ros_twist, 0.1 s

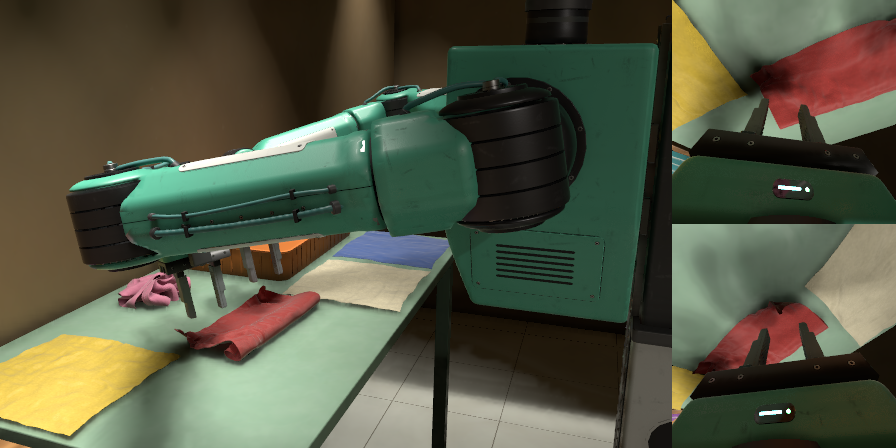R 581 -211 74, -22 1 -98, -59 -80 12, 44. L 591 -20 74, -21 0 -98, -58 -81 12, 44. Base. Camera -11 852 489, 37 -89 -26, -92 -38 -1

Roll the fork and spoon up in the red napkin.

right_twist: {linear: {x: -0.052, y: 0.002, z: -0.009}, angular: {x: -0.04, y: -0.10, z: -0.66}}
right_gripper: {position: 0.050}
left_twist: {linear: {x: -0.054, y: -0.006, z: -0.007}, angular: {x: -0.11, y: -0.19, z: -0.67}}
left_gripper: {position: 0.050}
cmd_vel: {linear: {x: 0.000, y: 0.000}, angular: {z: 0.00}}
